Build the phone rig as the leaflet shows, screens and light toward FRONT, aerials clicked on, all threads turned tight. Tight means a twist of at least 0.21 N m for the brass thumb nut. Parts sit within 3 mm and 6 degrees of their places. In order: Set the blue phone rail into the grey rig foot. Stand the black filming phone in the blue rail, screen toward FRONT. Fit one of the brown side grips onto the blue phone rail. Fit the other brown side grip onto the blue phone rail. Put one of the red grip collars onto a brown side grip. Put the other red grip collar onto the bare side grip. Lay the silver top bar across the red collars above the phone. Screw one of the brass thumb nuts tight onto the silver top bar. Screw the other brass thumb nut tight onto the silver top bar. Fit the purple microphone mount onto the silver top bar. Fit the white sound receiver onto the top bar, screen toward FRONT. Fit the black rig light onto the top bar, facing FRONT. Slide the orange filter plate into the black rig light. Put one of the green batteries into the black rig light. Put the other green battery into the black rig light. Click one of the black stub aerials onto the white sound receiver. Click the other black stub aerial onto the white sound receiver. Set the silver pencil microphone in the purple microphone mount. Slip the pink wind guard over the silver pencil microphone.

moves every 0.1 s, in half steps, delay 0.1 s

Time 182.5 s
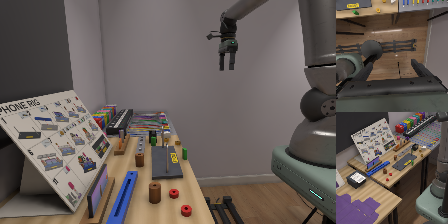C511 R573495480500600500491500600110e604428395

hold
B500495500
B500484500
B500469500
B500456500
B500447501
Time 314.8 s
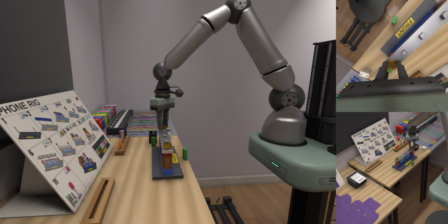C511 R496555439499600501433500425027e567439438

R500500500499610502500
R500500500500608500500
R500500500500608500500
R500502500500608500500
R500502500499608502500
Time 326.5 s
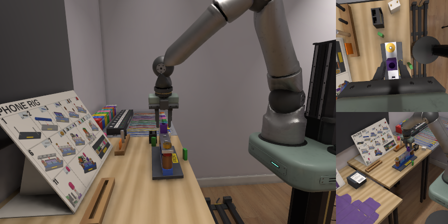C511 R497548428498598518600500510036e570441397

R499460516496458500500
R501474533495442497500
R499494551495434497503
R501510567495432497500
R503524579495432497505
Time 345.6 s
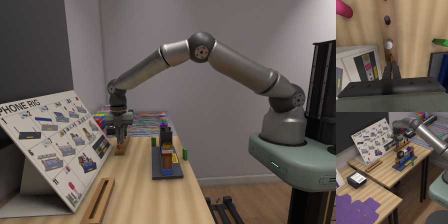C511 R450571437500600500600500509003e530477411

hold
hold
R498484499500500500504
R501466498
R509452494
R518444486
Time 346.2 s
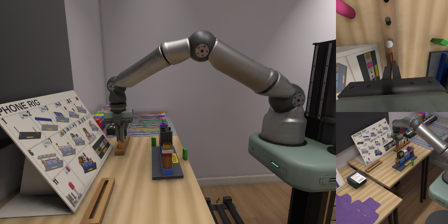C511 R450567437500600500600500509003e531475411

R536438473
R552436462
R562440456
R565444453
R566446451
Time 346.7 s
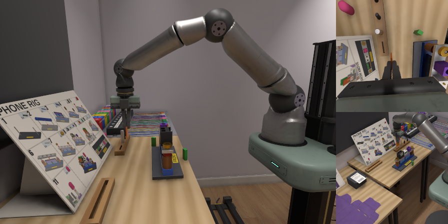C511 R462550429499600500600501509003e543459406

R568450451e569446472
R569454449
R570456447
R572458448
R573462447
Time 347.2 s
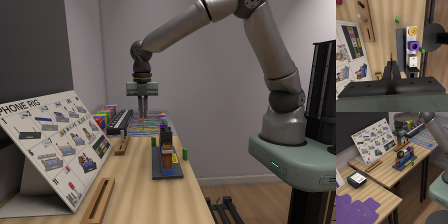C511 R481537415500600500600500509003e564443400

R573468444
R572478446
R560494457
R542508470
R522512483
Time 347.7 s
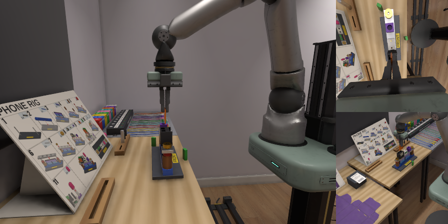C511 R500530401500600500600500509003e583434402

R506510494
R498506499
hold
R500500500500498500500
hold
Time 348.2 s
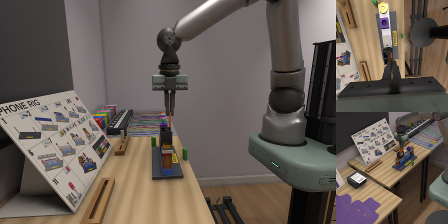C511 R503532399500600500600500509003e584433402

hold
R500508500
R500514500
R500514500500498500500
R500510500
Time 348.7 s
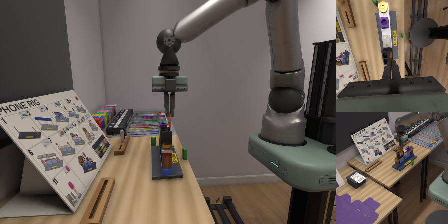C511 R503534399500600500600500510003e584433401

R500510500
R500510500
R500506500
hold
hold
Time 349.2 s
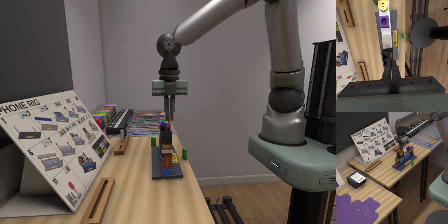C511 R503536399500600500599500511003e583434401

R500518500
R500534500
R500534500
R502526501
hold
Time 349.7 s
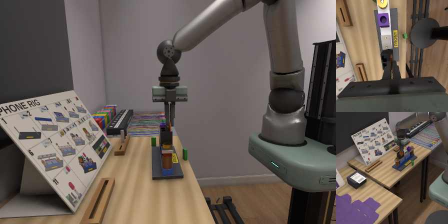C511 R503542399500600500599500511003e580435399

R500504500
hold
hold
R500500500500500500510
hold
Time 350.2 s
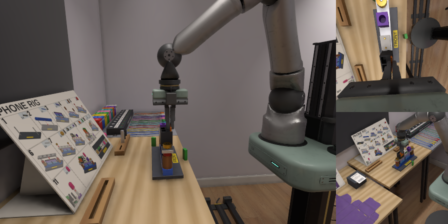C511 R503543399500600500599500511004e579436399

hold
hold
R500492500
R500474500
R505464508500496500504
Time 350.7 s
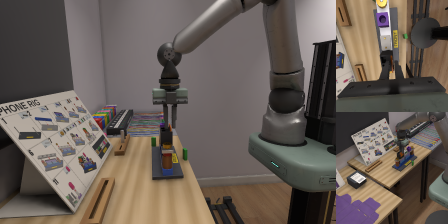C511 R503542399500600500599500511013e580435399

R517466522500490500500
R532482539500486500511
R545504556500484500500
R547534560500484500500
R540560553500486500500
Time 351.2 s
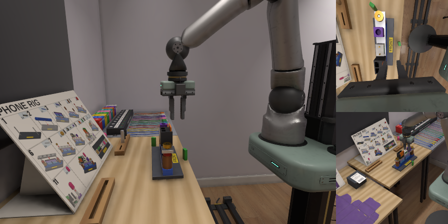C511 R511538409500600500598500522026e587431407

R530580540500488500500
R521592527500490500500
R514588516500494500500
R507574507500496500500
R502552504500496500500
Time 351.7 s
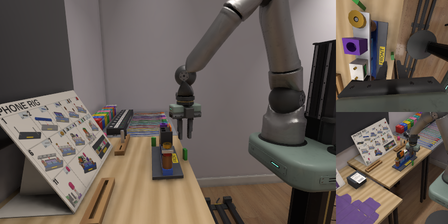C511 R518561417500600500595500531026e579434406

R502528501
R500510500
hold
hold
R500500500
hold
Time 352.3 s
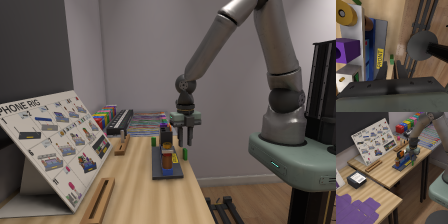C511 R518566418500600500595500532026e573437405

R500508500
R500520500
R500528500
R500526500
R500518500
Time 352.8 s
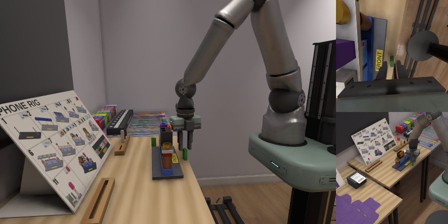C511 R518571418500600500595500532026e570439404

hold
hold
R500500500501500498474
hold
hold
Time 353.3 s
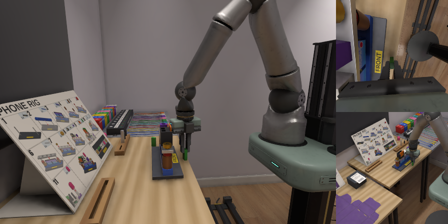C511 R518572418501600500595499532011e568440403

hold
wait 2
R500484500
R500462500
R499436497499502502500
R496416495500504500500
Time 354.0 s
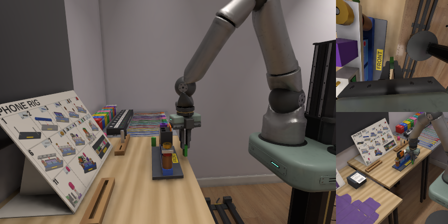C511 R518567418501600500595499532011e571438404

R492406490500504500500
R486406484500506500500
R480408478501508498500
R473412471501508498500
R462422460500508500500
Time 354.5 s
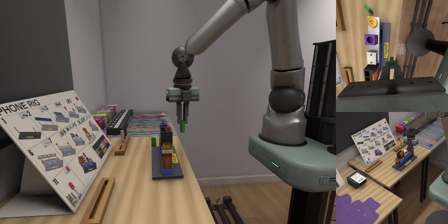C511 R514541413500600500596500526011e587431409

R453434450500510500500e495504478
R447458441500512500500e477514462
R445480437500514500500
R453508450500514500500
R469526467500512500500
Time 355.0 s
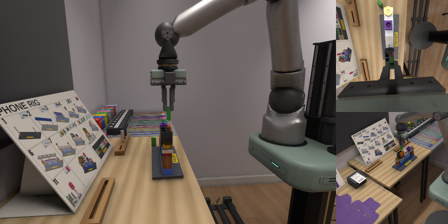C511 R501528398501600501599499515011e585433402

R484524483
R496514495499502502500
R500506500
hold
hold
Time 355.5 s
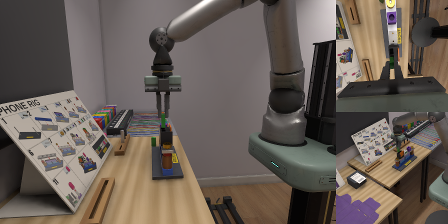C511 R498533395500600500599500511011e580436398

R500508500
R502514501
R502514501
R500512500
R498510499
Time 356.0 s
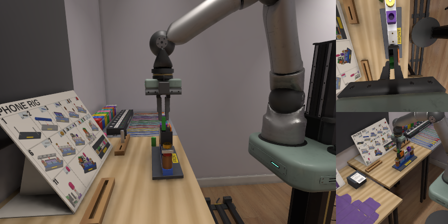C511 R498535395500600500599500511011e579436397

R500510500
hold
hold
hold
R500508500
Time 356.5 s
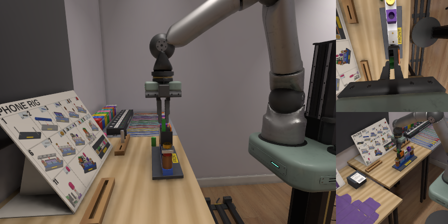C511 R498537395500600500599500511011e578437397

R500518500
R500520500
R500520500
R500518500
R500516500
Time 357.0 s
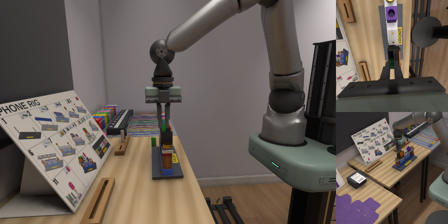C511 R498542395500600500599500511011e577438396

hold
R500502500
hold
hold
R500500500500500500510
R500500500500500500506
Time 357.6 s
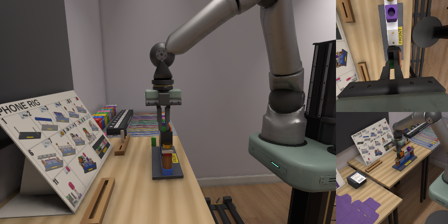C511 R498543395500600500599500511011e576438395

hold
hold
R500492500
R500474500
R500464504500494500500
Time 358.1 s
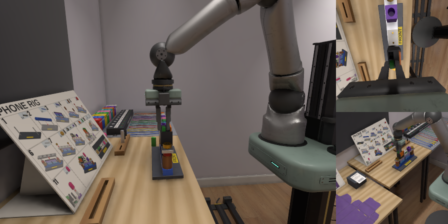C511 R498543395500600500599500511017e576438395

R496468514500480500500
R493478531500470500503
R488486549500466500500
R485496566500466500503
R483506581500466500500
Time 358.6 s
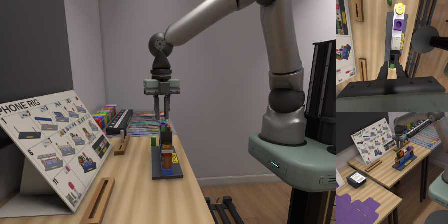C511 R496535402500600500595500531020e577436400

R480516589500466500500
R478524592500468500500
R481532592500468500503
R482538590500468500500
R481546587500470500500
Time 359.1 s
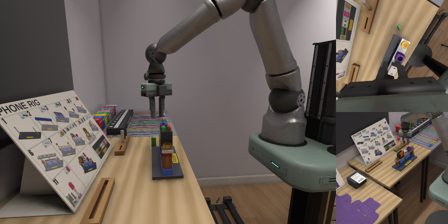C511 R491540426500600500581500559026e568439408

R480554582500470500500
R482560574500468500500
R486566564500466500500
R489568548501468503500
R494562529501472503500e465528518
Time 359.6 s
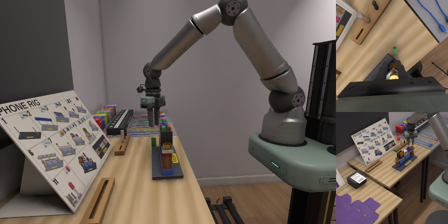C511 R486556448501600500559500581026e554447418

R498544515500482500500
R500524504500490500500
R500508500
hold
hold
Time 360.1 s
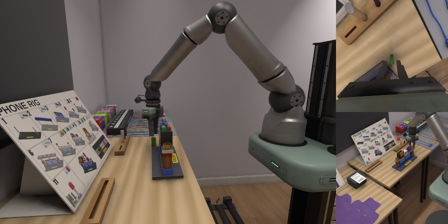C511 R485566452500600500545500589026e549451421

R500514500
R500526500
R500528500
R500524500
R500516500
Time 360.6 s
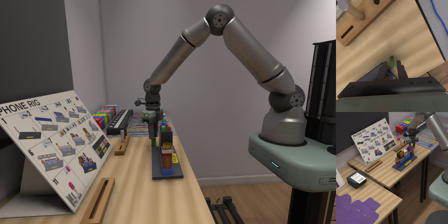C511 R485571452500600500546500589026e547453422

hold
hold
R500498500500500500474
hold
hold
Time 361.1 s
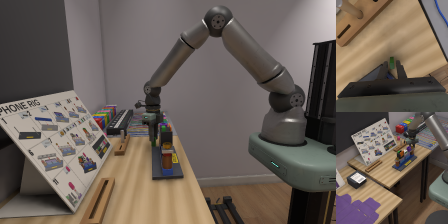C511 R485573452500600500546500589011e546454422

hold
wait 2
R500482500500502500500
R500458500500504500500
R501430494502512501500
R502412485501522498500
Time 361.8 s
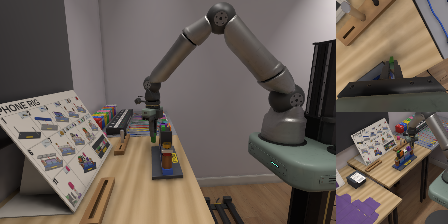C511 R485566452500600500548500588011e548452421

R506406471501528498500
R509408459500530500500
R514414443500530500500
R515424434500530500500
R517436423498532499500
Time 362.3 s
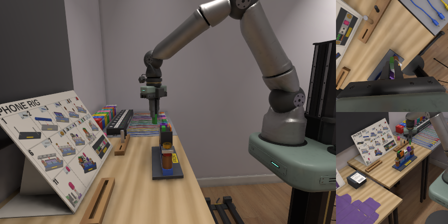C511 R488541440500600501570500571011e562442414

R521446417498534499500
R522456412500534500500
R522466408500534500500
R520480411500536500500
R517490419500536500500
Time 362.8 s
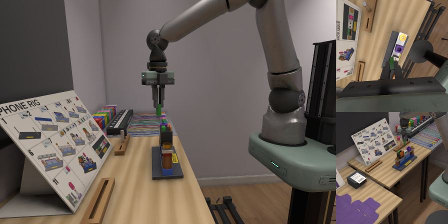C511 R494528416500600500589500545011e576435407

R516502432500536500500
R515512446498536499500
R508520465498530499500e500504477
R503522483500524500500
R501518494500514500500
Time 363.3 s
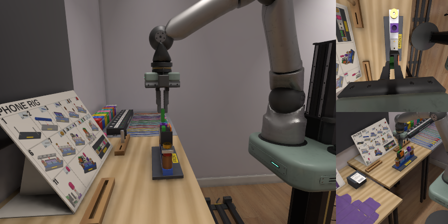C511 R497531402500600500599500515011e580435401

R500512500
hold
hold
hold
R500508500501500503500
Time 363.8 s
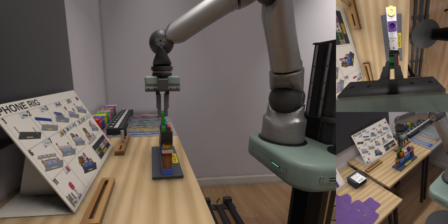C511 R497533401500600500599500511011e579435400

R500514500
R500514500
R499512502
R499510502
R500508500
